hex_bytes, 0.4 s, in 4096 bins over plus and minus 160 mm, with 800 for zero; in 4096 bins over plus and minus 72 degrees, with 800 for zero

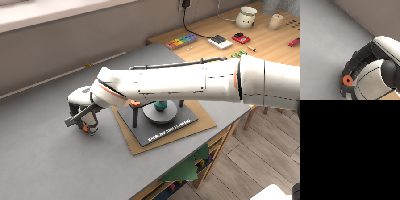R -167 613 477, 0 100 0, -68 0 74, 20, tips 21 43 176, 33 83 177, 9 84 178, -14 61 79, -31 59 72. Base. Camera 641, 5 70 71, 100 -7 0

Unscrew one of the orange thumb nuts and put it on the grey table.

80A802867800800800F66800800800800800800800800800800800800800800800800800800
